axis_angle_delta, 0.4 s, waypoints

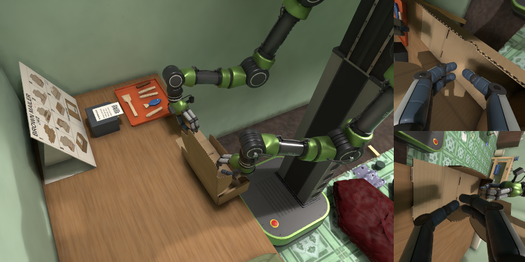R 516 -189 79, -19 77 -61, -29 55 78, 1, tips 0 -8 142, 12 8 144, -12 11 145. L 491 12 58, 27 -56 -79, -35 70 -62, 10, tips 0 14 145, 12 -13 147, -12 -14 147. Base. Camera 915 513 1019, -34 -56 -76, -88 46 5

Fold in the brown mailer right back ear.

right position: 8.5 -1.8 -4.0; rotation: -0.09 0.39 -0.91 18.0; gripper: 0.9; thumb: 0.0 -0.5 0.3; index: 0.0 0.4 0.2; middle: 0.0 0.2 0.2
left position: 0.3 -0.2 -3.8; rotation: 0.90 0.44 0.00 2.2; gripper: 1.0; thumb: 0.0 0.0 0.0; index: 0.0 0.0 0.0; middle: 0.0 0.0 0.0
